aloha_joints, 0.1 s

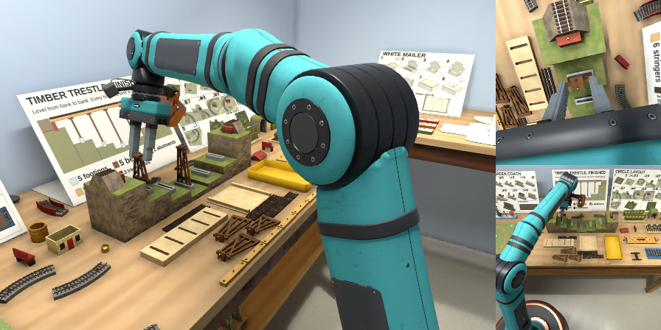R joints -31 16 75 15 95 68, 664 429 152, -22 16 -96, 59 80 0, 33. Base. Camera -134 241 445, 92 -6 -38, -7 -100 -1
[-0.543, 0.283, 1.310, 0.255, 1.654, 1.186, 0.30, 0.000, 0.000, 0.000]

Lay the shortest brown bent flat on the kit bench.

[-0.539, 0.274, 1.305, 0.255, 1.668, 1.186, 0.27, 0.000, 0.000, 0.000]
